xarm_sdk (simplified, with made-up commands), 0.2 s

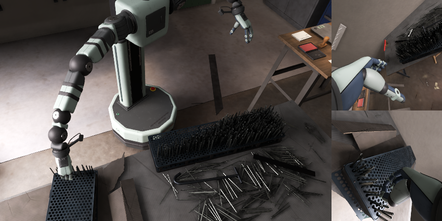R 364 -762 121, -16 -3 -99, 87 -47 -13, 0, tips 14 32 91, 16 45 92, 6 37 59, -8 34 52. L 504 220 409, 0 0 -100, -100 0 0, 81, tips 13 10 103, 18 -89 104, 3 -89 105, -11 -90 102. Base. Camera 986 -886 1161, -42 49 -76, 73 68 4
right.set_servo_cartesian([363.9, -762.1, 121.0, -172.6, 6.1, 62.3])
right.set_gripper_position(0)
right.move_thumb(14.3, 31.5, 90.6)
right.move_index(16.0, 44.8, 92.1)
right.move_middle(5.7, 36.6, 59.0)
right.move_ring(-8.2, 33.6, 52.5)
left.set_servo_cartesian([504.1, 220.1, 409.1, 179.9, 0.1, -90.0])
left.set_gripper_position(850)
left.move_thumb(12.6, 10.3, 103.3)
left.move_index(17.7, -89.0, 104.3)
left.move_middle(3.4, -89.5, 105.3)
left.move_ring(-10.6, -90.1, 102.1)
base.move(0.0, 0.0, 0.0)

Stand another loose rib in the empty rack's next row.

right.move_thumb(15.2, 35.1, 89.0)
right.move_index(16.5, 41.6, 90.5)
right.move_middle(5.7, 36.6, 57.6)
right.move_ring(-8.2, 34.6, 51.3)
left.set_servo_cartesian([504.0, 220.3, 409.1, 179.9, 0.0, -90.0])
base.move(-0.1, 0.0, 0.0)
